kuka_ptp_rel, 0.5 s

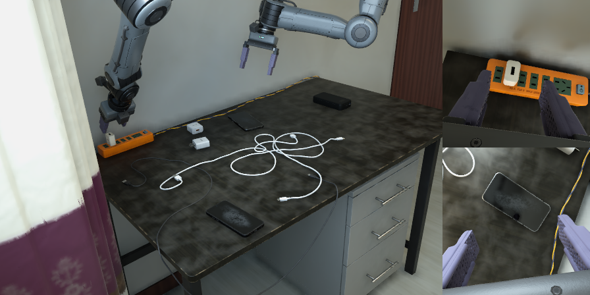R joints 5 -8 -33 99 70 -105 26, 390 -3 945, 0 36 -93, 87 47 18, 94. L joints 18 68 -61 81 -5 -11 -98, 492 519 861, 65 0 -76, 2 -100 2, 58. Torso joints 570. Base. Camera -725 967 1380, 73 -52 -45, -60 -79 -7

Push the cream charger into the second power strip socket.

L: PTP_REL {A1 0.13, A2 -0.18, A3 -0.24, A4 -0.94, A5 0.95, A6 0.83, A7 -1.71}
